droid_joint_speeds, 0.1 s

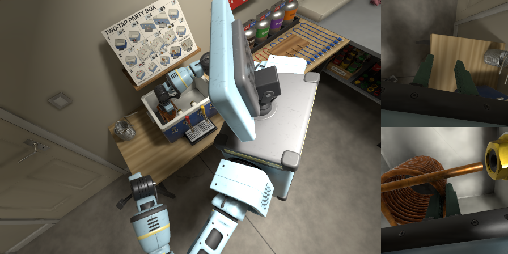R joints 97 12 -101 63 89 -75 -8, 572 -75 124, 4 0 -100, -86 50 -4, 6. L joints 80 86 -56 131 -109 82 101, 412 408 308, 49 9 -87, 74 -57 36, 38. Torso joints 496. Base. Camera 32 360 1079, 33 -35 -87, -89 -43 -16

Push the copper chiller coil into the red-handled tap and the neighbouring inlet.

[-0.03, 0.01, -0.01, 0.00, -0.02, 0.03, 0.00, 1.00, 0.00, 0.00, 0.00, 0.00, 0.00, 0.00, 0.00, 0.66, 0.000, 0.000, 0.000, 0.00]
